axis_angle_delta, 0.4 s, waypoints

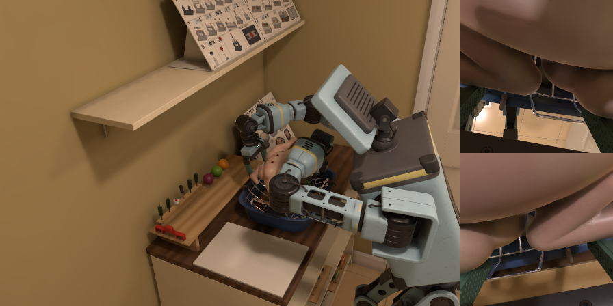R 569 -185 195, -18 -8 -98, 27 95 -13, 110. L 340 -137 188, 17 -17 -97, -19 -97 14, 110. Base. Camera 190 1228 1097, 29 -82 -49, -95 -30 -7

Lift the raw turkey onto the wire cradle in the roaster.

right position: -1.8 -0.5 -4.3; rotation: 0.06 0.82 0.57 5.4; gripper: 11.0
left position: 1.3 -1.2 -3.5; rotation: -0.29 -0.11 0.95 3.2; gripper: 11.0
base: 0.0 0.0 0.0
